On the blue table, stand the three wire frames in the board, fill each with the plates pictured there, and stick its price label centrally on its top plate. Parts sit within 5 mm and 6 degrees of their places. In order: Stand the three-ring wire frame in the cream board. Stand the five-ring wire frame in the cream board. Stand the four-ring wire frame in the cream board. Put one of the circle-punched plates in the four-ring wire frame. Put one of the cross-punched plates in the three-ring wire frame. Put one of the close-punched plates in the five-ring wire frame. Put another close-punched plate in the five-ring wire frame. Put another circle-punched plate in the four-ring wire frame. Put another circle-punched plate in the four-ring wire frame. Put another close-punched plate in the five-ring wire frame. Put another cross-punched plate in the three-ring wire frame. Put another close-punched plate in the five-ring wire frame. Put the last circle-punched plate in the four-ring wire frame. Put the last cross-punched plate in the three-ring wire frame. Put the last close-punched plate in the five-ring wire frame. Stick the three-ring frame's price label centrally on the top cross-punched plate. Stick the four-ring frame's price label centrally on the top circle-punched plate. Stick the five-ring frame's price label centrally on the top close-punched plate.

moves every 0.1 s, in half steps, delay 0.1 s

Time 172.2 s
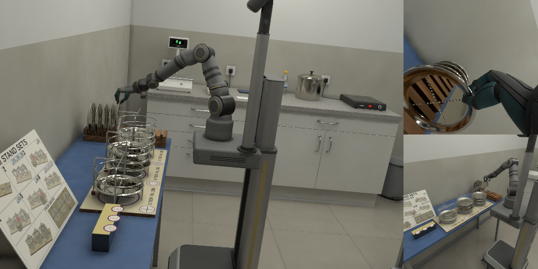C517 R406622773462589524407463493000t514534604i521543605m504544605e510546743

R500516500
R498514498
R498514498
R498514498
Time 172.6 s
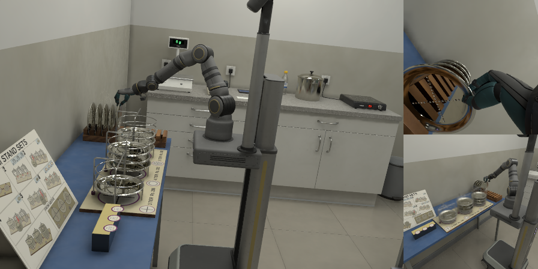C517 R406624773463590524407463493000t514534604i522543605m504544604e509547743

R498516500
R498516500
R498516500
R498514500
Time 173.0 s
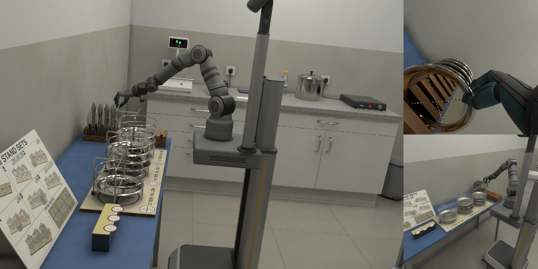C517 R406627773463590524407463493000t514534604i522543605m504544604e507548743

R498514498i495486494
R498512498
hold
Rt502515493i501487494
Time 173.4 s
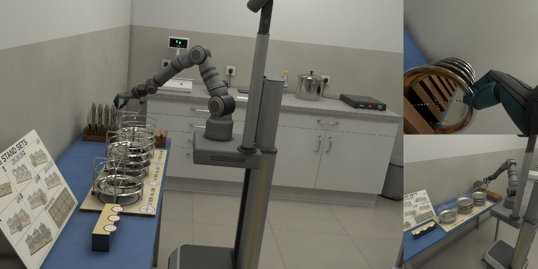C517 R405629773463590524407463493000t512534604i515543605m504544605e505549743

hold
R500500500
hold
Rt502513495i502489495m500497498
Rt501506498i501495498m500499499
Rt500499500i499500500m500501500
Ri499501500
Rt500498500i499501500m500502500
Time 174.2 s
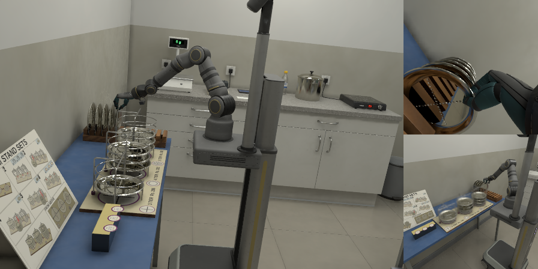C517 R405630773463590524407464493000t511533604i514544605m504545605e505549744

Rt500498500i500502500m500502500
Rt500496500i499505499m500505500
Rt501492500i500510500m500507500
Rt501494501i501508500m500507501
Ri503506501m499504501
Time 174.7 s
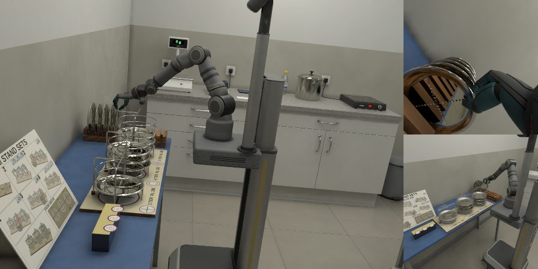C517 R405629773463590524407464493009t511528604i514549605m504550604e505549744

hold
Rm499501500
Ri502500500
Rm500502500
hold
